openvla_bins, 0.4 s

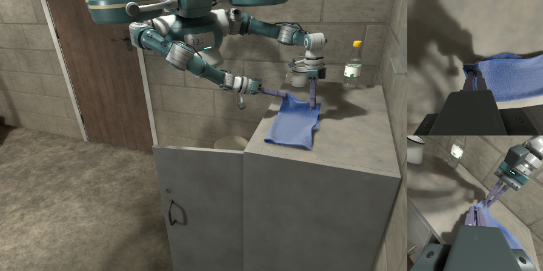R 313 -163 1182, 97 21 12, 12 2 -99, 4. L 423 -126 1144, 12 90 41, -44 42 -79, 7. Camera 1435, -7 -87 -49

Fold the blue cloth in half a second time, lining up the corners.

116 110 99 175 159 127 0 118 112 96 116 130 125 19
